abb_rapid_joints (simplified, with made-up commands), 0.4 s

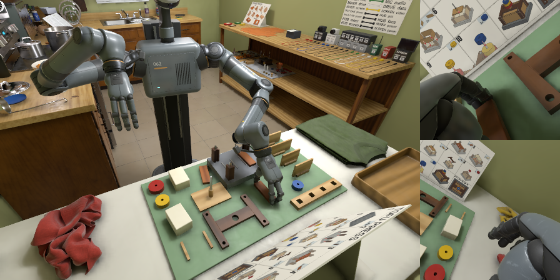R joints 50 77 -15 117 -105 94 -137, 493 -205 308, 0 0 -100, 100 0 0, 96, tips 17 -13 122, 29 106 123, 6 107 125, -18 107 121. L joints 48 48 -56 87 32 -64 63, 700 213 25, 2 1 -100, -99 -17 -2, 92, tips 16 8 123, 29 -101 125, 6 -101 125, -13 -40 63. Torso joints 619. Camera 1155 -155 672, -76 25 -60, 31 95 0
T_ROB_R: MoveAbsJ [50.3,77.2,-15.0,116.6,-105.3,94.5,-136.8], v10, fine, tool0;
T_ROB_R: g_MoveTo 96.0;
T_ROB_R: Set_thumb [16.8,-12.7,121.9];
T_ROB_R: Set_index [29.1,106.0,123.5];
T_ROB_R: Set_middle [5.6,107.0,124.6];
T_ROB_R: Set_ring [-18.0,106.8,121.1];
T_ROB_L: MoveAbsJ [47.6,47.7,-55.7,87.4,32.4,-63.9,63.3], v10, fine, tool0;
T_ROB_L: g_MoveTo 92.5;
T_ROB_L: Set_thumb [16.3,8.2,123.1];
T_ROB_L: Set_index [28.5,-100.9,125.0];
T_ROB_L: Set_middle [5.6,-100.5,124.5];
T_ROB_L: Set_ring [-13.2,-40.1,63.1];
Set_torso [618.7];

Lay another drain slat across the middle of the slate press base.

T_ROB_R: MoveAbsJ [50.4,77.1,-15.1,116.5,-105.3,94.5,-136.8], v10, fine, tool0;
T_ROB_L: MoveAbsJ [47.8,47.9,-55.6,87.4,32.7,-64.1,63.0], v10, fine, tool0;
T_ROB_L: g_MoveTo 77.9;
T_ROB_L: Set_thumb [17.5,-6.5,126.1];
T_ROB_L: Set_index [28.4,-93.9,126.7];
T_ROB_L: Set_middle [5.6,-94.4,125.0];
T_ROB_L: Set_ring [-13.2,-40.6,58.3];
